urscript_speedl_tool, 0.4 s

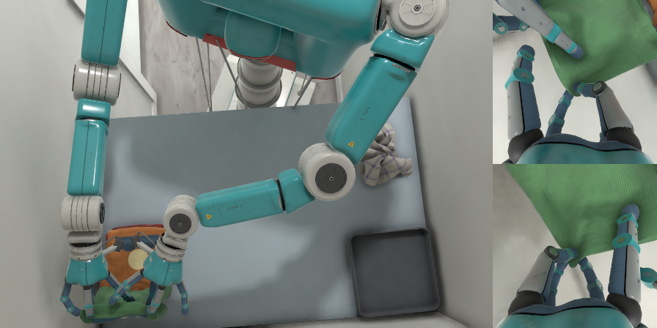R -325 863 -190, -5 40 -91, 32 -86 -40, 1, tips 0 -3 120, 83 0 119, 0 11 124, -24 0 124. L -200 860 -184, -35 36 -86, -24 85 46, 1, tips 0 6 121, 75 0 122, 0 -8 125, -75 0 122. Base. Camera 1932, 0 99 13, 100 0 0

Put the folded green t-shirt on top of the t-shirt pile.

speedl(in_tool([-0.006, -0.041, 0.073, -0.04, -0.01, 0.00]), a=5) # right
rq_move(255) # right
set_thumb([0.000, 0.000, 0.000]) # right
set_index([0.000, 0.000, 0.000]) # right
set_middle([0.000, 0.000, 0.000]) # right
set_ring([0.000, 0.000, 0.000]) # right
speedl(in_tool([-0.019, 0.035, 0.073, 0.03, 0.02, 0.02]), a=5) # left
rq_move(255) # left
set_thumb([0.000, 0.000, 0.000]) # left
set_index([0.000, 0.000, 0.000]) # left
set_middle([0.000, 0.000, 0.000]) # left
set_ring([0.000, 0.000, 0.000]) # left
set_base([0.000, 0.000, 0.000])
